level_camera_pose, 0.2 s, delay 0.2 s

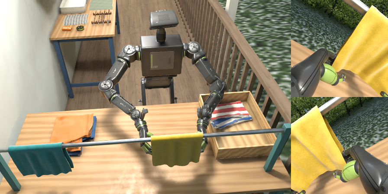R 35 1138 876, 81 39 -44, -47 -2 -88, 27, tips 15 26 124, 21 68 125, 4 68 125, -13 69 122, -28 71 109. L 213 1152 884, -76 39 -51, -56 1 83, 28, tips 15 -26 124, 21 -68 125, 4 -68 125, -12 -69 122, -28 -71 109. Base. Camera 2119, -2 66 75, 100 3 0
R509784469581539456453498412027t500500500i500500500m500500500r500500500l500500500 L553788471424539449444501583028t500500500i500500500m500500500r500500500l500500500 B500500500

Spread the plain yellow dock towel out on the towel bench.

R508784468581539456453498412014t500506500i500493500m500493500r500493500l500493500 L554788470424539449444501583015t500494500i500507500m500507500r500507500l500507500
